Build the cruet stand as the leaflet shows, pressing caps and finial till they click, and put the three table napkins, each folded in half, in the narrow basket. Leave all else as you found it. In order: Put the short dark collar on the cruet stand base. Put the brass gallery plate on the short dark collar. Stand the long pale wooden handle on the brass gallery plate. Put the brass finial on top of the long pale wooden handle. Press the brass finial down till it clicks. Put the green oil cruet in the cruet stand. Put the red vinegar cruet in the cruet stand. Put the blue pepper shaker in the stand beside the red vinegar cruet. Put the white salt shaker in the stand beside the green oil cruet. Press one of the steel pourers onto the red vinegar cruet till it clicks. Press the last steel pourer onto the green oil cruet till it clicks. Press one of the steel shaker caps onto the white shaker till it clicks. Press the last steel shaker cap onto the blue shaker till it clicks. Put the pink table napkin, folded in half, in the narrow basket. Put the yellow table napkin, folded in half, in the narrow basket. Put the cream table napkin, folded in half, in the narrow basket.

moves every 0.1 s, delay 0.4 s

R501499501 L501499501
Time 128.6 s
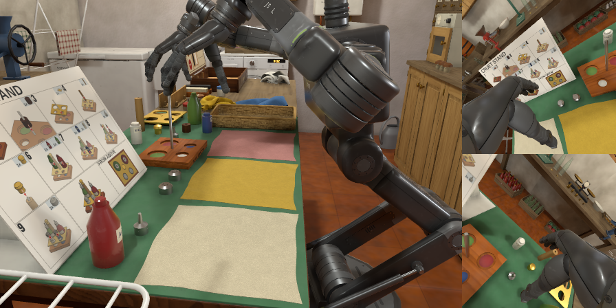C521 R452545532500600500400500497096t515488623i521606624m504606625r487607622l472604602e495518608 L482536442500600500600500503096t515512623i521394624m504394625r487393622l472396602e545526385

hold
Ri501500500r500489501l500498501
Ri502500500m501500500r500458494l502476507
Ri502500500m502500500r502437467l506446496
Rm502500500r503449447l507439468
Rr502476457l505461455
Rl501489465
Rr500500496l500501484
Rm500499500r500500498l500501494
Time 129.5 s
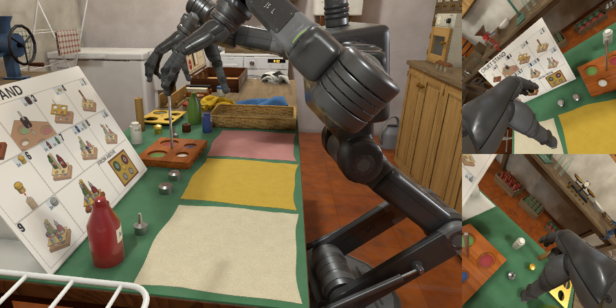C521 R452545532500600500400500497096t515488623i523605624m505606625r488563614l474577609e495518607 L482536442500600500600500503096t515512623i521394624m504394625r487393622l472396602e545526385

R501499502499499500500t500501500r500501496l501500497
R502500503499497500500i501498501r500501496
R502502505498494499500t500502501i500497501m500499500
R503504508497491498500t500504501i500497501
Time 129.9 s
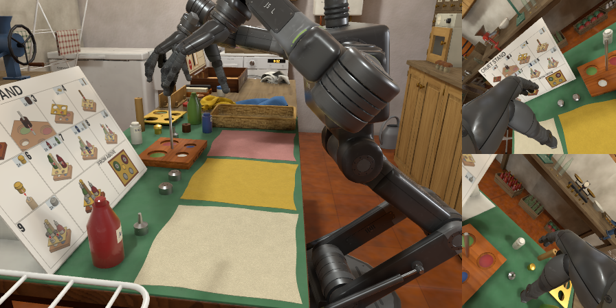C521 R452545532500600500400500497096t515488623i523606624m506606625r490539571l478539563e495518607 L482536442500600500600500503096t515512623i521394624m504394625r487393622l472396602e545526385

R503505510497489498500t500504501
R503505511496487498500t500508502i500497501m500497501r500500498l500500499
R504505511496486497500t500502500i500498500m500497500r500500499
R504506511496486497500t500501500i500497500m500496500
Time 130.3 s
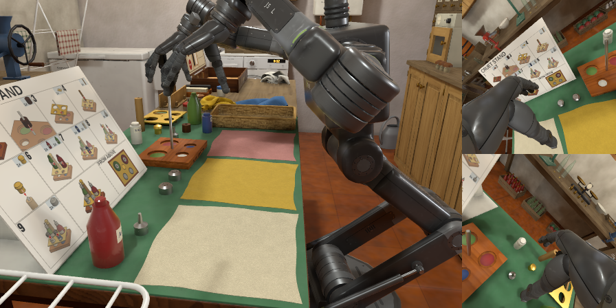C521 R453546533501600499400501493096t515489623i524604625m506605625r490540567l479539560e496519610 L482536442500600500600500503096t515512623i521394624m504394625r487393622l472396602e545526385

R503506511496486497500t500501499i500498499m500496499
R503506511496485497500t500502500i500497500m500496500
R503506511495486498500t500503500i500496500m500495500
R503506511495486498500t500506501
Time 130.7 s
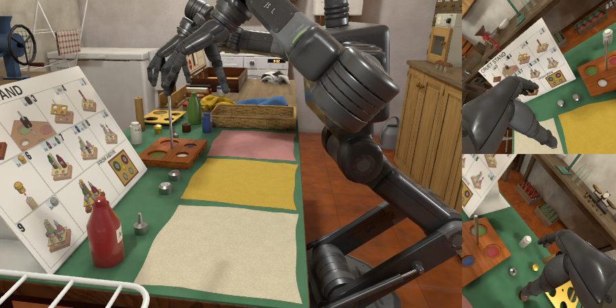C521 R454548537505600494404504474091t515496625i523600626m506603626r490540566l479539559e499524618 L482536442500600500600500503096t515512623i521394624m504394625r487393622l472396602e545526385

R504506511496486497500t500518501i500492501m500492500r500501498l500501498
R504506510496486497500t500503500i500497500m500496500r500500501l500500501
R503506510496486497500t500499499i500499500m500499500r500500501l500500501
R503506510496485497500t500505500i500496500m500494500r500500499l501500500
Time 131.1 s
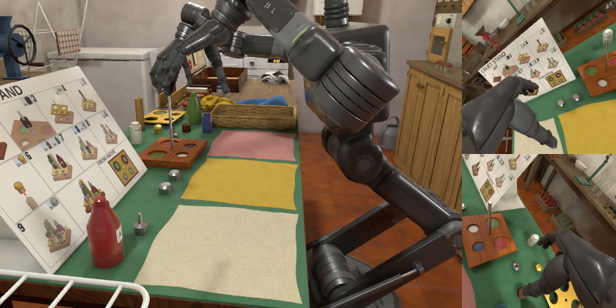C521 R455552541511599490412505453085t515497624i523597626m506598625r490540566l479539559e504529624 L482536442500600500600500503096t515512623i521394624m504394625r487393622l472396602e545526385

R503506511496486497500t500500499i500500499m500497500r500500501l501500500e505506505
R504507511496486497500t500501500i500498500m500496500r500500501
R504507510496486497500t500499500i500497500m500498500r500500501l500500501
R503506510496486497500t500506500i500497500m500496500r500500499l500500499
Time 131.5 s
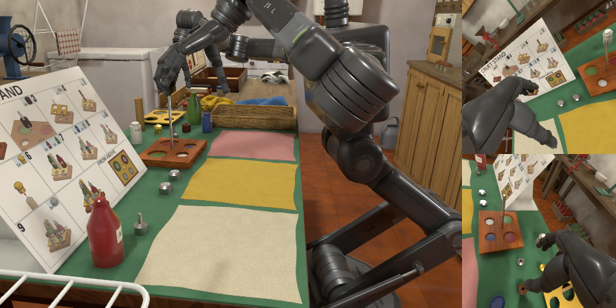C521 R456555545518598487424506435072t515505625i523591626m506592625r490540566l478539559e507534628 L482536442500600500600500503096t515512623i521394624m504394625r487393622l472396602e545526385

R503506510496486497500t501519499i500492500m500491499r500500497l500500498
R504506510496485497500t500502500i500498500m500497500r500501500l500500501
R504506509496486498500t500499500r500500501l500500501
R503505508497488498500i500498500m500500501
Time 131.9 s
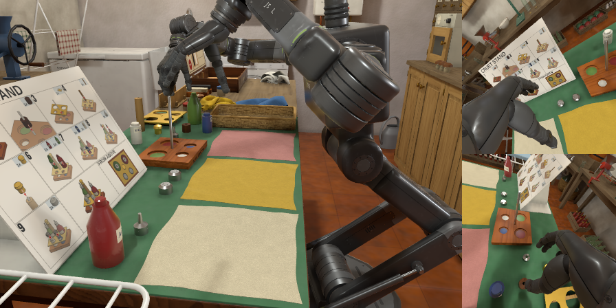C521 R458558549525596486440504420067t515506625i523589626m506588625r490540566l479539559e509537630 L482536442500600500600500503096t515512623i521394624m504394625r487393622l472396602e545526385

R502504507498491498500m500499500
R502503505499494498500
R502501503499496499500
hold
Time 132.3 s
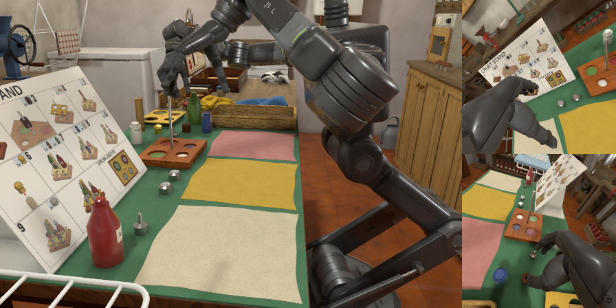C521 R459561554532594487459501409055t515514625i523584626m506583625r490541566l479539559e508540629 L482536442500600500600500503096t515512623i521394624m504394625r487393622l472396602e545526385

hold
hold
hold
hold
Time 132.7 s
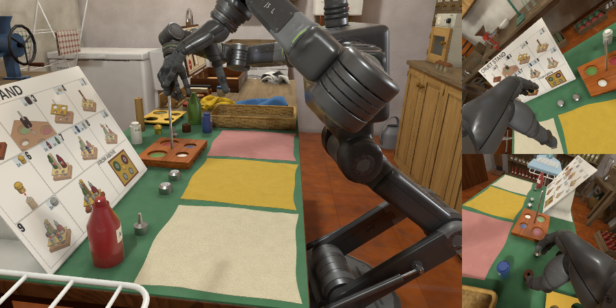C521 R460562556536593488468500405054t515512625i523582626m506582625r490540566l479539559e508542627 L482536442500600500600500503096t515512623i521394624m504394625r487393622l472396602e545526385

hold
R501498501
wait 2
R501500500
R501503500
R502508500
R502514499t500505500i500498500m500498500r500500499
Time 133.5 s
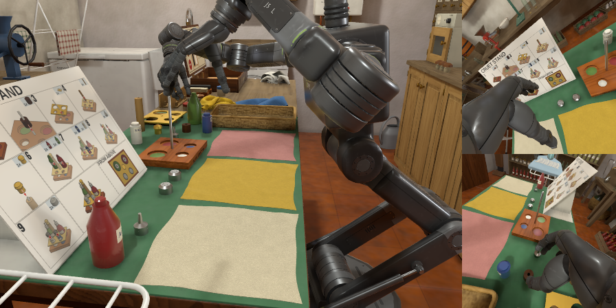C521 R460562556536593488469500405054t515512625i523582626m506581625r490540566l479539559e507542627 L482536442500600500600500503096t515512623i521394624m504394625r487393622l472396602e545526385

R501520499t500502500r499500500
R501525499t500507499i500497499m500496499r500500499e504508502
R501528499t500500499i500498500m500498500r500500501
R501529499t500499500
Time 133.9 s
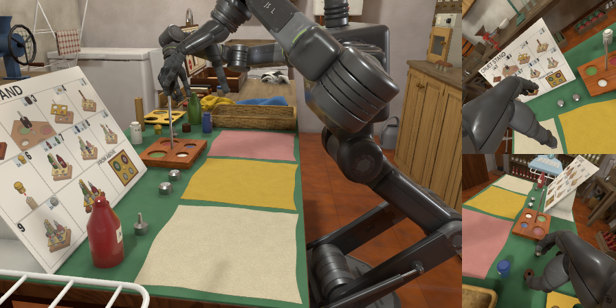C521 R460565556536593488469500405054t515513625i523582626m506581625r490540566l479539559e508543627 L482536442500600500600500503096t515512623i521394624m504394625r487393622l472396602e545526385

R501529500t500499500m500501500
R501527500i500499500m500499500
R501522500501501501500m501500500
R501516500m500499500
